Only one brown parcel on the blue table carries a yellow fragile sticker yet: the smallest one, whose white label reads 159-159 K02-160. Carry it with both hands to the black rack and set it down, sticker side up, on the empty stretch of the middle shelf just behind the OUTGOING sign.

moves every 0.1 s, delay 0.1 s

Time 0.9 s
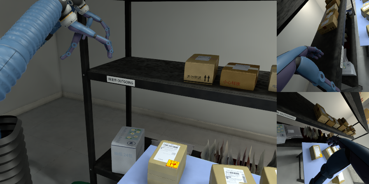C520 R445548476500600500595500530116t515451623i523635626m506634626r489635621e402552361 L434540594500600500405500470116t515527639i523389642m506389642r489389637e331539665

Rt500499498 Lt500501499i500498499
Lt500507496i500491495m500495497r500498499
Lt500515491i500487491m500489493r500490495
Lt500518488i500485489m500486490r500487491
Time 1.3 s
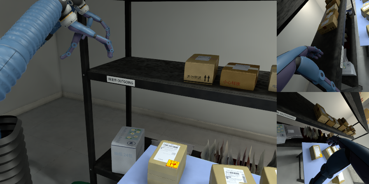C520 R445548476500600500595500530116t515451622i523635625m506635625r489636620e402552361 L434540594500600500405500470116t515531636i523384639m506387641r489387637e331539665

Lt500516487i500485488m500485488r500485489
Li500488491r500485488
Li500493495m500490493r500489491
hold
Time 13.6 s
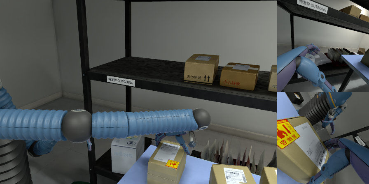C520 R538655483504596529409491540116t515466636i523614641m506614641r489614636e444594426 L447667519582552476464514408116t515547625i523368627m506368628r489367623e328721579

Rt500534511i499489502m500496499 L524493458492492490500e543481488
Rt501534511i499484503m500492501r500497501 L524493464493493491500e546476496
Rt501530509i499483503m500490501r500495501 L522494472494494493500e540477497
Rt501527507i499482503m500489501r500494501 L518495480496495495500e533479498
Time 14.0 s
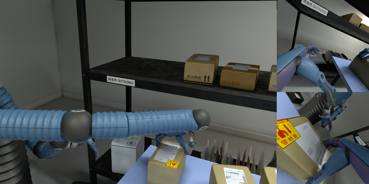C520 R538655483504596529409492540116t514473638i523614640m506615640r489615635e444594426 L458664501591537481477507403116t515547625i523368627m506368628r489367623e343714570

Rt502528508m500490501 L513497488497497497500e524484500
Rm500490501 L508497493498499498500e516489502
L503498497e508494502
hold
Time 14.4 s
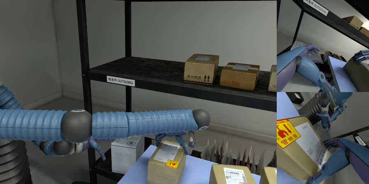C520 R538655483504596529409492540116t515474639i523613640m506614640r489614635e444594426 L465663494594531485483503402116t515547625i523368627m506368628r489367623e354707570

R498502502
Rt501525507m500490501
hold
R496502503 L502498499499499499500e504498499
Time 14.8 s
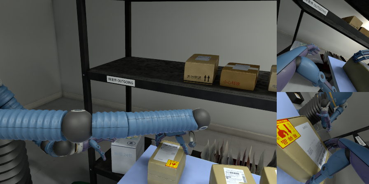C520 R538655483504596529409492540116t515474639i523613640m506614640r489614635e444594426 L465663494594531484482503402116t515547625i523368627m506368628r489367623e355707570

R493501505 L505498497e509494499
R492501506500502501500 L509499495498498498500e515489501
R492500506500505500500 L511498494498498497500e520484503
R492500506500508500500 L513499493498498498500e523480505
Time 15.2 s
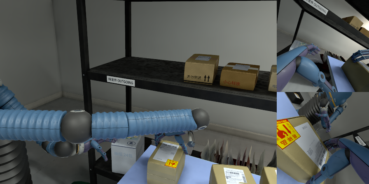C520 R537655484504596529409492541116t514472638i523612640m506613640r489614635e444593424 L467663493595529485484502401116t515547625i523368627m506368628r489367623e358704570

R492499505500512500500 L515498494498498498500e524478506
R493499504500514501500t502525507 L515499495e524477507
R494499503500515500500 L515500497e523477508
R495499503500516500500t504524507 L513499498e520479507
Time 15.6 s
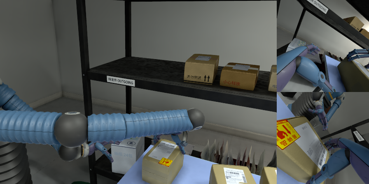C520 R535655485508596527416492554116t513473638i523613640m506614640r489614635e442591415 L474663490596525488487500401116t515547625i523368627m506368628r489367623e368696573

R495499501501516500500 L510499499e516484505
R495499501501516500500 L506499499e510490502
R494499501500516500500
R494499500500517500500t506522507m499490501
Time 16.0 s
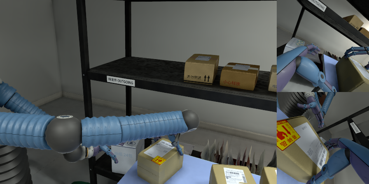C520 R534655486514596525431491571116t513474639i523613640m507614640r490615635e438588402 L479664489596526487487500401116t515547625i523368627m506368628r489367623e374688576

R494499500500517500500
R494499499501516500500
R493500499501516500500
R493500499500517500500
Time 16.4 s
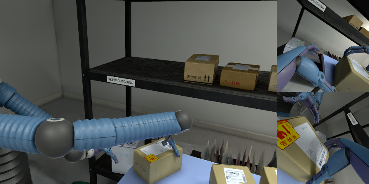C520 R533655485519596522445492583116t514472638i523613640m506614640r489614635e435587395 L479663489596526487487500401116t515547625i523368627m506368628r489367623e374689576

R493500499500517500500t507523507i498484503m499490501 L499498500
R493500499501517500500
R492500499501517500500
R492500499500517500500
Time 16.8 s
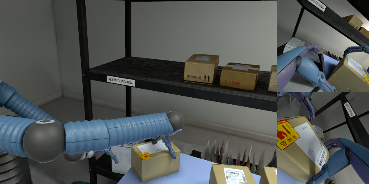C520 R531655484523596518464492593116t514473638i523612641m506613640r489614635e431584387 L479663489596526487487500401116t515547625i523368627m506368628r489367623e374689576

R492500498500516500500e492489489 L499498501
R491500498501516500500e492489489
R491500498501517500500e493491490
R491500498501516500500e493489492
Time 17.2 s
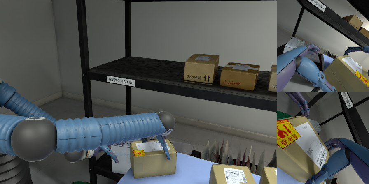C520 R528655483526596512485492598116t515474639i523613640m506614640r489614635e427579382 L479663489596526487487500401116t515547625i523368627m506368628r489367623e374688576

R491500499500515500500t504520506i499482503r500494502e493489493
R492500499500513500500e495492495
R493500499501510500500e497495497
R494500499501508500500e499500498
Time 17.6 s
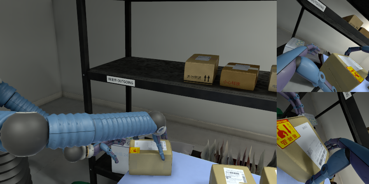C520 R526655482528596507504492600116t515473639i523613640m506614640r489614636e423573378 L479663489596526487487500401116t515547625i523368627m506368628r489367623e374688576

R496500500500506500500e499504497
R497500500500504500500t505519506r500493502e501506499
Re501504500
hold
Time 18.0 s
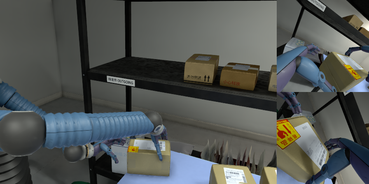C520 R524655482529596505511492599116t515473639i523613640m506614640r489614636e422572377 L479663489596526487487500401116t515547625i523368627m506368628r489367623e374689576

R498500501
hold
Rt501520506r501493502 Lt500498502i500501501m500501501r500501501
L502498499t500494505i500504504m500505504r500505504e505495499
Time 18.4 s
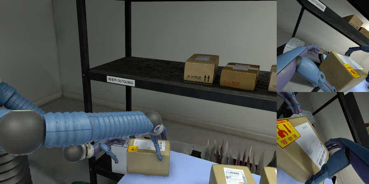C520 R524655482529596505512492599116t516473639i523613641m506613640r489613636e422571377 L479663489596526487487500401116t515547625i523368627m506368628r489367623e374688576

L506498498t500491508i500507507m500508507r500508507e510489499
L513498497500499500500t500489507i500510508m500510508r500510508e516481499
Rt498519506r501492502 L518497496t500490506i500511508m500511508r500511508e521476498
L518497496500499500500t500492504i500511507m500511507r500511507e521474499
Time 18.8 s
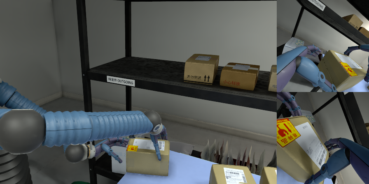C520 R524655482529596504512492599116t518473639i523613641m506613640r489613637e422571377 L483663488596526488488500401116t515536634i523377635m506378636r489377631e380681576

L516498498t500495503i500511506m500511505r500511506e519475501
L511498499t500497501i500511503m500511503r500511503e514479501
L507498500t500496502i500502500m500501500r500506501e509486501
Lt501484506i500504500m500501499r500499500e505492499
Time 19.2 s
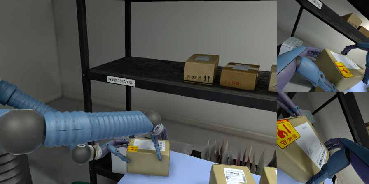C520 R524655482529596504513492599116t514471638i523612641m505613640r489613637e422571377 L488663487596525489488500401116t515532636i523388642m506388641r489388637e386674577

Lt502472510i500508502m500502500r500502501
Lt502466510i499514503m500507501r500501500
R498500500 Lt502469509i499515503m500508501r500504501
L502499503t503470509
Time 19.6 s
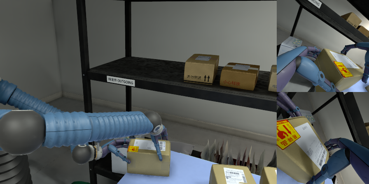C520 R525655482529596505513491599116t513471638i522612641m505613641r489613637e422571377 L489663486596526488487500401116t514529638i523387641m506386641r489386637e387672578

Li499516503m500509501
hold
Lt503471508
hold
hold
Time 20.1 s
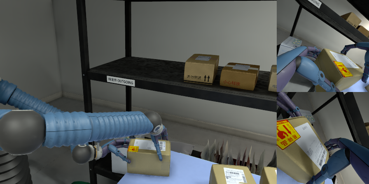C520 R525655482529596505513491599116t513471638i522611641m505612641r489613637e422571377 L489663486596526488487500401116t514527638i523387641m506387641r489386637e387672578

R497497500 L501496503
R497493501 L501492503
R497485502 L501484505e509486502
R496477504 L500477506e514475506
R495471505 L499471506t505472508e513477505
